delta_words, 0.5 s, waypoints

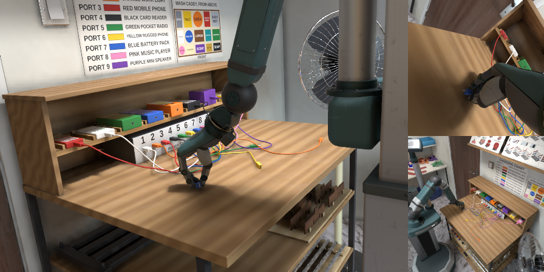R -43 319 811, 2 99 14, -95 -3 32, 2, tips 14 36 124, 25 55 126, 6 53 124. Base. Camera 1117, -2 25 97, 100 8 0

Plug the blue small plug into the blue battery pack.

R down 2 near 1 tipaway 0 open 7t501498500i500503500m500504500 B500500500
